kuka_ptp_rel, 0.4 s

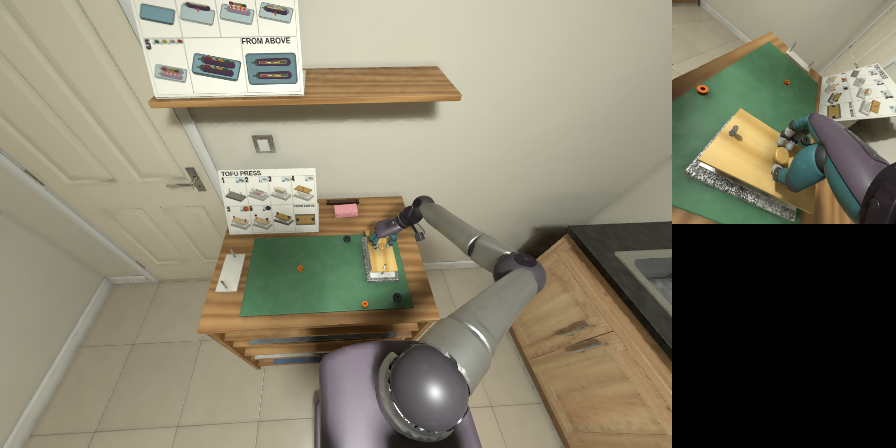R joints 55 97 74 71 -53 66 -85, 567 -67 116, -2 1 -100, 3 100 0, 29, tips 15 26 123, 24 70 125, 6 70 124, -10 43 56, -22 41 51. Torso joints 913. Base. Camera 19 148 934, 63 -3 -77, -5 -100 0

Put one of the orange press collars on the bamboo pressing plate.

PTP_REL {A1 0.22, A2 -0.44, A3 0.12, A4 0.59, A5 0.14, A6 0.04, A7 0.39}
GRIP(38.1)
SET_thumb({thumb_x -0.1, thumb_y -0.7, thumb_z 0.9})
SET_middle({middle_x 0.0, middle_y -1.2, middle_z 0.9})
SET_ring({ring_x 0.6, ring_y -0.8, ring_z 6.5})
SET_little({little_x 0.2, little_y -1.4, little_z 4.3})
